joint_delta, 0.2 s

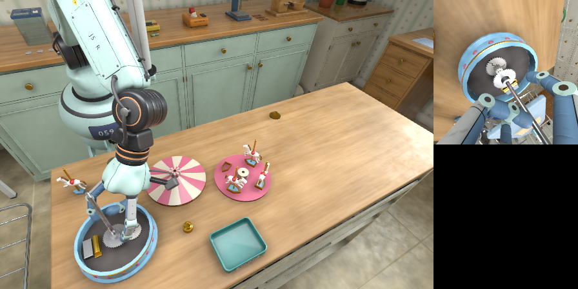R joints -11 26 98 -45 44 99, 549 -14 74, 26 -43 -87, 48 -72 50, 65, tips 0 29 102, 40 23 147, -40 23 147. Torso joints 225. Base. Camera 842 59 548, -62 33 -71, 45 89 3

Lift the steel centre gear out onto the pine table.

R502503503492495520501t500499499i500501500m500500500 B500500500
